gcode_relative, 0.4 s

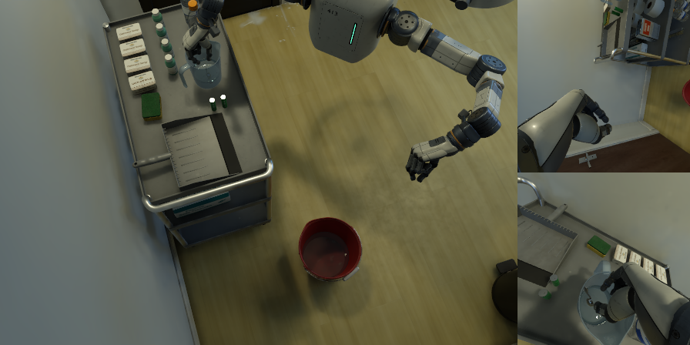R 340 -382 985, 3 26 -97, 65 -74 -17, 12, tips 15 28 124, 15 66 125, 7 44 73, -10 41 64, -21 39 57. L 472 395 1107, 60 15 -78, -27 96 -2, 0, tips 15 -38 124, 16 -56 125, 6 -44 74, -10 -40 66, -21 -40 59. Camera 1049 234 2300, -31 -18 -93, -46 89 -2

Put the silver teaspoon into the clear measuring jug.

T1 G91 G1 X3.0 Y-0.3 Z56.7 A8.0 B-8.6 C-2.7 S14.7
T1 M100 (middle) 0.0 -0.1 1.1
T1 M100 (ring) 0.0 -0.9 0.5
T1 M100 (little) -0.4 -0.1 2.5
T2 G91 G1 X0.0 Y0.0 Z0.0 A0.0 B0.0 C0.0 S0.3
